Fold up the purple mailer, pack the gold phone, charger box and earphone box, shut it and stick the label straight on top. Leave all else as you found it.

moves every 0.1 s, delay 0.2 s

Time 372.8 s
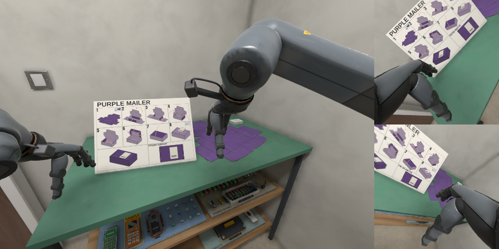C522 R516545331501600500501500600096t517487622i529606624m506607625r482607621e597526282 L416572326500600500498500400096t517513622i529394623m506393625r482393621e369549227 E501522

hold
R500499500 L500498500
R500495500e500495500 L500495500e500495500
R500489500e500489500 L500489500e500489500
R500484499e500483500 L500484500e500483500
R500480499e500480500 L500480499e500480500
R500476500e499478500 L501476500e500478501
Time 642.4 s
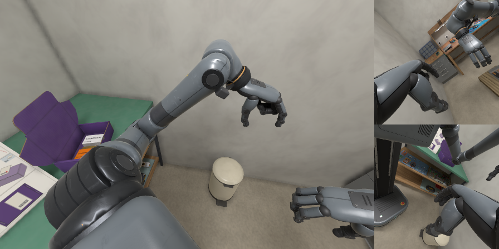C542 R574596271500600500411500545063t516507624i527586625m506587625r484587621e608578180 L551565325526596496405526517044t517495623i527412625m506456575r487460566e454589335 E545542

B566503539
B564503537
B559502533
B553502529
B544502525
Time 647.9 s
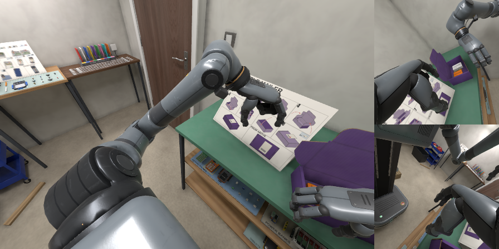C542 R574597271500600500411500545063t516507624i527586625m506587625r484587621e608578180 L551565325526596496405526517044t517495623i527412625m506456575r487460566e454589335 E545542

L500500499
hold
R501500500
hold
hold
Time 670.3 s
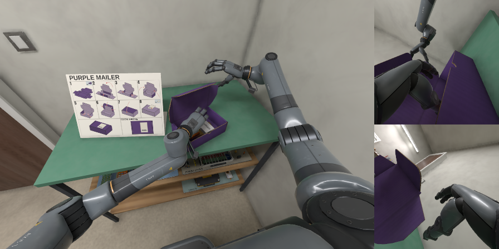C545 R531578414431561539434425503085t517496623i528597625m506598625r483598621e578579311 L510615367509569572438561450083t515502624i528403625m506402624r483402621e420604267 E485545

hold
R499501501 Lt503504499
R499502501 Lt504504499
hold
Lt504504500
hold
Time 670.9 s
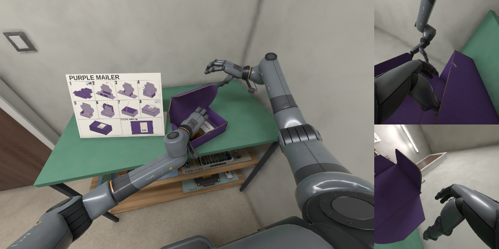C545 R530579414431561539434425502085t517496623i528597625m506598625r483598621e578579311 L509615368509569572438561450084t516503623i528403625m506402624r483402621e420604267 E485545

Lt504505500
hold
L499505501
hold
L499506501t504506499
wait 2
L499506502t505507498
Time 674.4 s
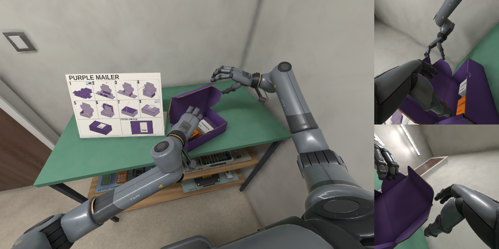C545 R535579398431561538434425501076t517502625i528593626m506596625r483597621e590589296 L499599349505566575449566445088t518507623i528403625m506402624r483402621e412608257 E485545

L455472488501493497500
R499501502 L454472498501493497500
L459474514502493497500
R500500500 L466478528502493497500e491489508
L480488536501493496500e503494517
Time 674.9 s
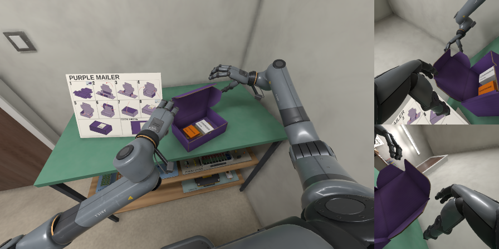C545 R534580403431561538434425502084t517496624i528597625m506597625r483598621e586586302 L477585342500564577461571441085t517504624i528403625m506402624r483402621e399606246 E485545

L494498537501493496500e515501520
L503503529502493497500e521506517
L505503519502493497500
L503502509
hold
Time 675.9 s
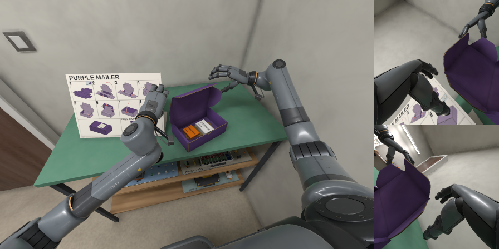C545 R534580403431561538434425502085t517496624i528597625m506597625r483598621e586586302 L470582361493561579475575439085t517504624i528403625m506402624r483402621e405605255 E485545

L499500499
R500499499 L499499498
hold
hold
hold
R491502494 L510501507
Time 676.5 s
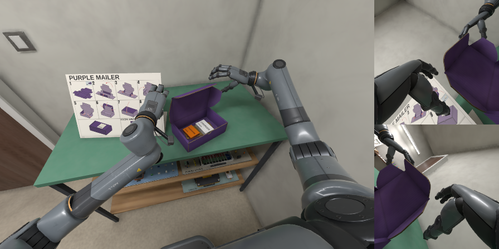C545 R534580403431561538434425502085t517496624i528597625m506597625r483598621e586586301 L470582360493561579475575439085t517504624i528403625m506402624r483402621e405605254 E485545

R482503488500501500500 L521502514500499500500
R483502484 L524502511
R489501483 L521501504
R491501483 L519501501
R490501484e508505488 L518501501e510498510
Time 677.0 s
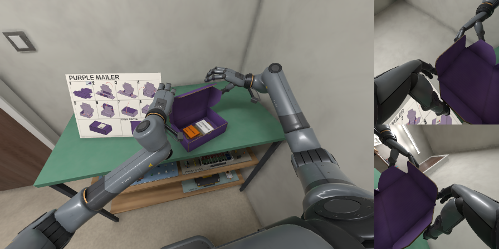C545 R528581398431562539434425502085t517496624i528597625m506597625r483598621e588590297 L478583364492562578476575439085t517504623i528403625m506402624r483402621e411606259 E485545

R488501486 L518501504e510497511
R489503486 L518503504500501500500t500499500e511499508
R498510483498497500500 L516510494499504499500
R509518479497493500500 L514517483498507498500
R512521480496488499500t502501500 L512521481497511497500t502499501
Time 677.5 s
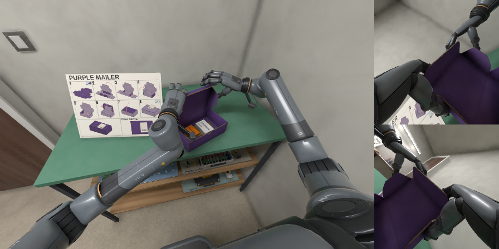C545 R523582389431562539434425502086t515495624i528597625m506597625r483598621e591593291 L487584365493562578475575439086t515505623i528403625m506402624r483402621e417605264 E485545

R509521484495485497500 L510522486495514497500t503499501
R505519489496486495500 L508520492494514499500
R503516493498488495500t503501500 L505517495494512500500
R502513494498489495500i500498500 L505514496495510500500t503498500
R502513493498490495500 L505513496495510501500
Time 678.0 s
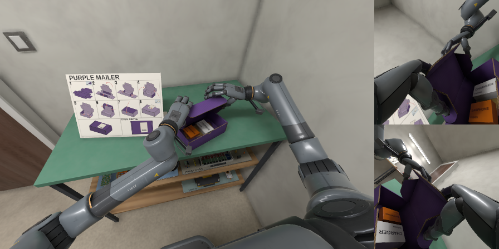C545 R528593380429567519430429492086t516495623i528598625m506597625r483598621e592594291 L494594358511568573464571439086t516505624i528402625m506402624r483402621e412607258 E485545

R501513494498491494500t502502500 L504513497494510501500i500501500
R500513496498491493500 L503513499494509501500e485485507
R500513497498491494500 L503513499494509500500
R500512497498491494500t501502501i500499501 L503512499493508500500
R500508497499494496500t500502501 L502508499496505500500t500498500
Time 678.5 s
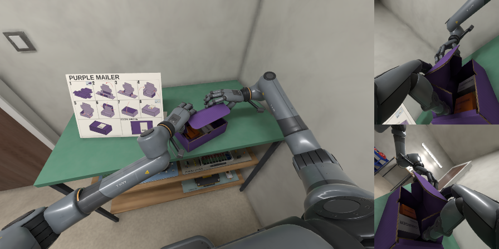C545 R529600377434575504426436481086t518495623i528598624m506597625r483598621e589590297 L496602356522575562452564440085t518504623i528402625m506402624r483402621e404602260 E485545

Lt501500500
L501505501
Ri500498500 Lt502503500
R501500500 L501504502500500500500
R511487497499499499500i500497500 L502502501500503503500t503504500
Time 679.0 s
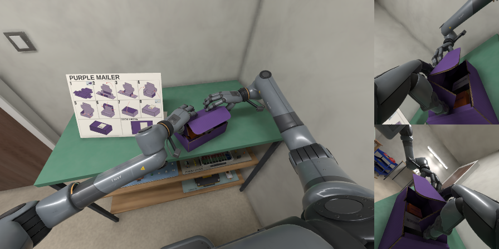C545 R529603377437578499425439477084t517497624i528598625m506597625r483598621e587588300 L497604355526578557448561440082t516501624i528403625m506402624r483402621e401597262 E485545

R522474492498498498500 L503499500500505507500
R525476480498497498500t499500500i500499500e522490487 L504496499500506509500t503505500
R523487466497497498500t499499500i500501500 L504494498500507509500t501502500
R520495459497497499500i500502500 L500494498499506507500t499499500i500501501
R517498457497497499500 L497496498499505505500t498498500
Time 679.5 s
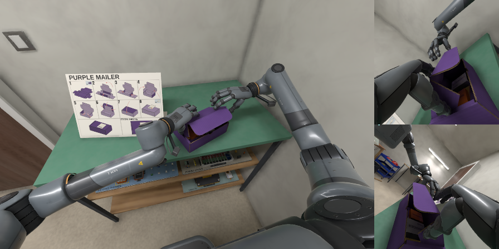C545 R537595370440580495423440476083t517497624i528596625m506597625r483598621e592585297 L498603355522581555438555444087t519506624i528403625m506402624r483402621e398590266 E485545

R511502457497497499500 L494498499500505503500
R503506460497497498500 L493501499502506500500
R490511470497497498500e509504479 L494504499505504495500
R480513481497497498500e502504491 L495506498507502490500i500502500
R479512489497497498500e498504500 L496507497507501489500
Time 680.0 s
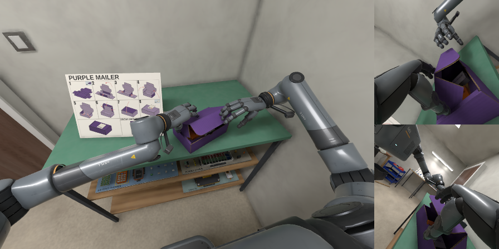C545 R543596348443581488423442475085t517496624i528598625m506597625r483598621e604587280 L496602354523581554430552452086t517504624i528402625m506402624r483402621e394581269 E485545

R485509494497497499500e497503503 L496507498506500490500
R492509499 L498505499504500494500i500502500
R496512502 L500502499
R497515504500500500500
R496516506 Li500502500
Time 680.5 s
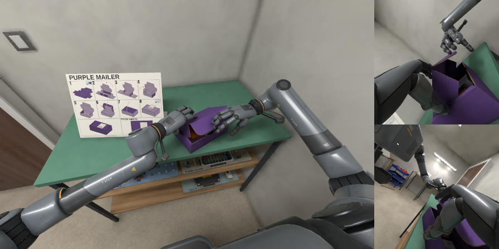C545 R535602344445582482422442474085t517496624i528598625m506597625r483598621e604589279 L495604353536571561438567458085t517504624i528402625m506402624r483402621e396596257 E485545

R494514508
R493513509
R493511510r500498500 Li500499500
R494510510 L500500501500500501500
R496511506r500497500 L501501501498502504500
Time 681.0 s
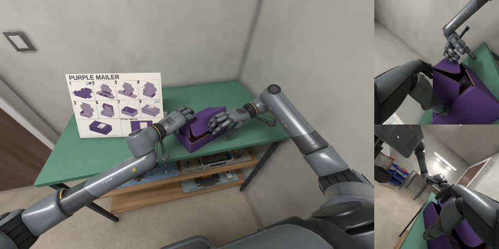C545 R533609347445581482423442474085t517496624i528598625m506597625r483600621e600592282 L495604353535571561438567458084t517504624i528404625m506402624r483402621e396597257 E485545

R499513500 L503502500497505508500i500499500
R501512498r500498501 L505502500496507511500
R501509499 L505503501495506512500
R501506499 L505503501495506512500
R502503498 L504504501495505512500
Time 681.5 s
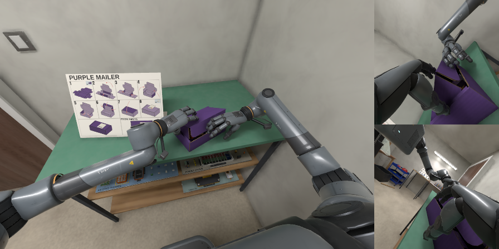C545 R532614349445582482423442474085t517496624i528598625m506597625r483597621e598594283 L496605353530578555428557460085t517504624i528402625m506402624r483402621e393586264 E485545

R503501497 L504505500495504512500i500501500
R503499497r500502500 L504505500496503511500
Rr500502500 L503503500498502507500
hold
R500500499r500501499 Li500501501
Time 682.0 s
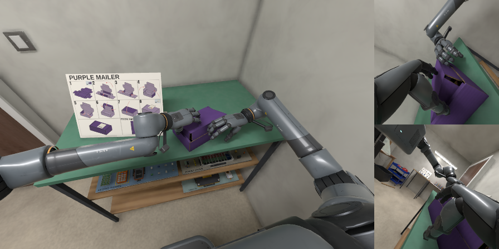C545 R533616347445582482422442474085t517496624i528598625m506597625r483596622e599594281 L498607353518586547415538463085t517504624i528402624m506402624r483402621e393566275 E485545

hold
L501500501499500501500e501492503
L504498502497498507500
R503498500 L507497503495497513500i500501500
R519489499 L505499501495499515500
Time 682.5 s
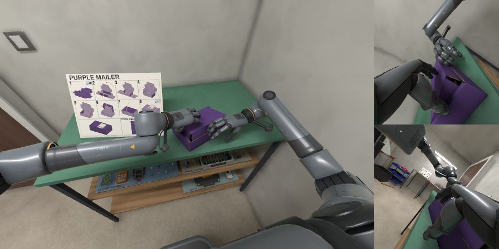C545 R533616347445582482422443474085t517496624i528598625m506597625r483597621e599594281 L498607353516587546415536462085t517504624i528402625m506402624r483402621e393563277 E485545

R537480499 L501501498496501514500
R544476507e512481503 L499504496497502513500
R543478517 L499507496497503513500i500502500
R538481522 L500508498497502512500i500503500
R533485521 L501508500498502510500
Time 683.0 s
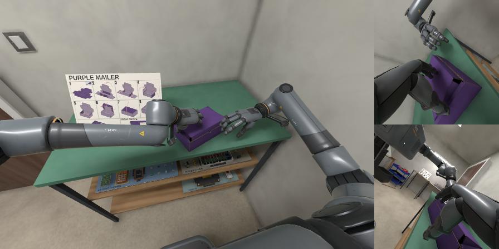C545 R547607349445582483422443474085t517496624i528598625m506597625r483597621e603589280 L498608352494592540409511461086t517504624i528401625m506402624r483402621e400547284 E485545

R525488516 L501507500498501508500
R517491510 L500505500499501507500e511490505
R508496505 Li500503501e507492503
hold
L500502500i500504501
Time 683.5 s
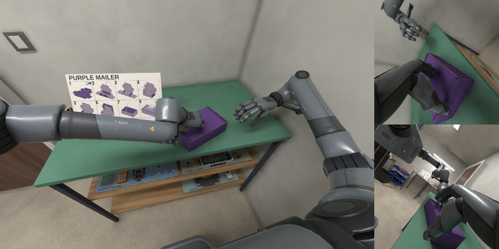C545 R562601357445582482423442474085t517496624i528598625m506597625r483597621e601583289 L499611352481591538407496463086t517504624i528402624m506402624r483402621e408540288 E485545

R499500500 L500500500
L499491498
L497481495i500504501
L497473494i500499500
L498474494
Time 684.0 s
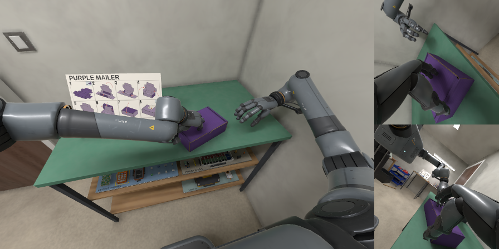C545 R562601357445582482422442474085t517496624i528598625m506597625r483597621e601582289 L498609351480591537407495463084t517504624i528405625m506402624r483402621e408538288 E485545

L499484496
hold
Li500499500
hold
R500499496 L500496498499500501500
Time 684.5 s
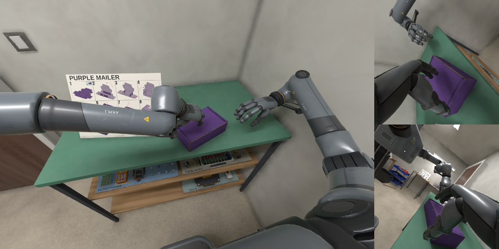C545 R562601357445582482422443474085t517496624i528598625m506597625r483597621e601582289 L497601349480591537407495463085t517504624i528403625m506402624r483402621e406532286 E485545

R502495479501501498500 L499478490497503502500
R504491460501501495500 L497460482495507504500
R504488448501501494500 L487456476495509505500e491463480
R502487447502501495500 L475462473494509505500
R494487451502501495500 L461474476494509505500
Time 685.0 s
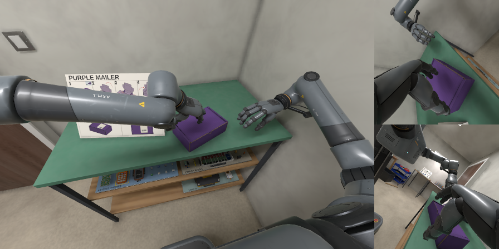C545 R563599346449585484419447475085t517496624i528598625m506597625r483597621e607582280 L496590344479591534405489470085t517504624i528402625m506402624r483402621e405525283 E485545

R485487456501501495500e513494458 L451485481493509506500
R470489470501501495500e508493475 L447491483493509506500
R458491484501501495500e503495494 L448492482493509506500
R456493495501501495500e501493508 L449493482493509506500
R460494502501501495500 L448494482493509505500
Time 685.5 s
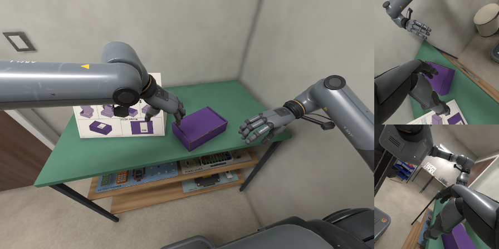C545 R555593325458590488414456475085t517496624i528598625m506597625r483597621e616579258 L474579333475592529403478488085t517504624i528403625m506402624r483402621e392517268 E485545

R470496504502501495500 L448493483494509505500
R479497503502501495500 L448493482494509506500
R489499501501501497500 L448493482493509506500e487500471
L448493482493509506500e490499472
R500500500 L448493482494509506500
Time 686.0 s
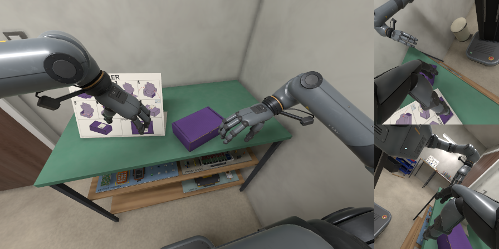C545 R538591325467594491409466475085t517496624i528598625m506597625r483597621e617574263 L446575323471593524405468507085t517504624i528403625m506402624r483402621e381519251 E485545

L449493482494509506500
L453494484493509506500
L458495486493509506500
L468496490494509507500
L479497494494508506500
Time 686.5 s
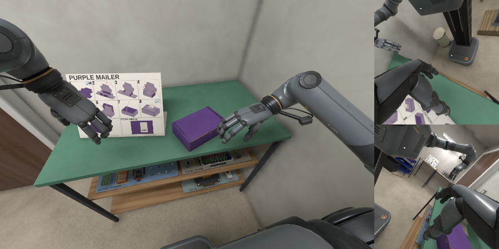C545 R538590325467594491409466475085t517496624i528598625m506597625r483597621e617574264 L420571314466592520412461527085t517504624i528403625m506402624r483402621e376519238 E485545

L489499497496505504500
hold
hold
hold
R500499500
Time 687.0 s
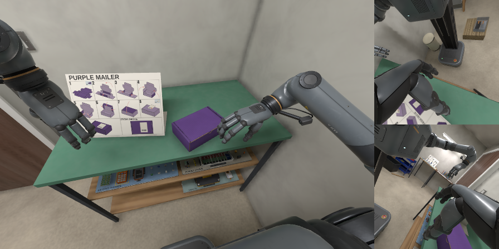C545 R538590325467594491409466476085t517496624i528598625m506597625r483597621e616574264 L412570311462591518418458538085t517504624i528403625m506402624r483402621e375520236 E485545

R500495500e501493500 L500495500e501492500
R500488500e501485500 L500487500e501484500
R500480500e500480500 L500480500e500479500
R500475500e500477500 L500475499e500478500
R500473500e500476501 L500473500e500477500
R500475500e500477500 L500475500e500477500
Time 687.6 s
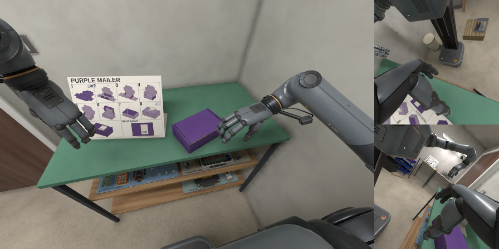C545 R538590325467594491409466475085t517496624i528598625m506597625r483597621e617574264 L412570311462591518418458538085t517504624i528403625m506402624r483402621e376519236 E485545

R500477500e500478500 L500478500e500477500
R500480500e500478499 L500480500e500478500
R500485499e500480498 L500485500e500480500
R500493499e500488498 L500493499e500488500
hold
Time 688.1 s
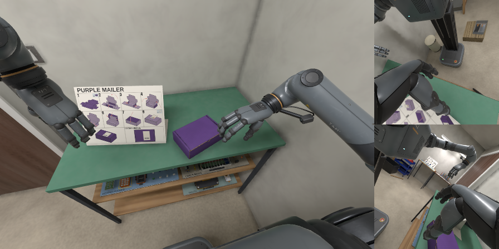C545 R538589325467594491409466475085t517496624i528598625m506597625r483597621e617573264 L412569311462591518418458538085t517504624i528403625m506402624r483402621e376519236 E485545

hold
R500499501 L500499501
hold
hold
B502500505
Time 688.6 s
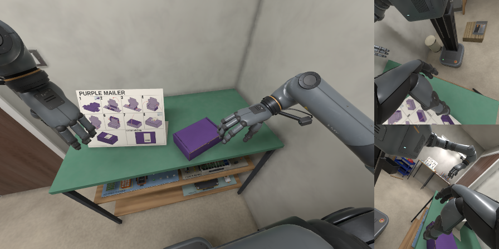C545 R538591325467594491409466475085t517496624i528598625m506597625r483597621e617574264 L412571311462591518418458538085t517504624i528403625m506402624r483402621e376519236 E485545

B505500516
B509500530
L498501501 B513501542
R497500502 B517501552
L497501500 B519501561
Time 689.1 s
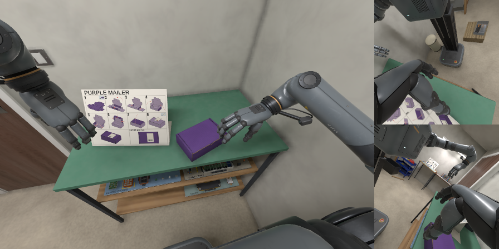C545 R538591325467594491409465475085t517496624i528598625m506597625r483597621e616574264 L412570311461591518418457538085t517504624i528403625m506402624r483402621e375519237 E485545

L498500500 B522501567
L499499499500499500500 B524502573
B525502577
B525502579
B525502577
